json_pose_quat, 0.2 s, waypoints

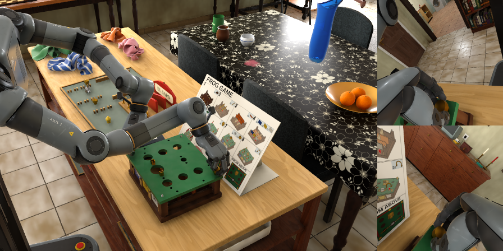R 686 -243 134, 0 1 -100, 44 -90 -1, 18, tips 16 29 123, 25 63 124, 6 64 124, -14 43 56. L 430 -51 133, 1 0 -100, 54 84 1, 17, tips 17 -31 123, 25 -64 124, 6 -64 124, -14 -43 56. Base. Camera 327 -1125 983, 23 78 -58, 96 -29 -1
{"right": {"position": [0.686, -0.243, 0.134], "rotation": [0.007, -0.975, -0.224, -0.001], "gripper": 0.018, "thumb": [0.016, 0.029, 0.123], "index": [0.025, 0.063, 0.124], "middle": [0.006, 0.064, 0.124], "ring": [-0.014, 0.043, 0.056]}, "left": {"position": [0.430, -0.051, 0.133], "rotation": [0.006, 0.281, 0.960, 0.001], "gripper": 0.017, "thumb": [0.017, -0.031, 0.123], "index": [0.025, -0.064, 0.124], "middle": [0.006, -0.064, 0.124], "ring": [-0.014, -0.043, 0.056]}, "base": [0.000, 0.000, 0.000]}

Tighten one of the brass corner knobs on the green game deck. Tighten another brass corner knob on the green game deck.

{"right": {"position": [0.686, -0.243, 0.133], "rotation": [0.002, -0.997, -0.071, 0.007], "gripper": 0.002, "thumb": [0.019, 0.047, 0.118], "index": [0.025, 0.057, 0.122], "middle": [0.006, 0.058, 0.121], "ring": [-0.013, 0.043, 0.057]}, "left": {"rotation": [0.002, 0.428, 0.904, 0.000], "gripper": 0.002, "thumb": [0.019, -0.051, 0.116], "index": [0.024, -0.054, 0.121], "middle": [0.006, -0.053, 0.120], "ring": [-0.013, -0.043, 0.056]}}
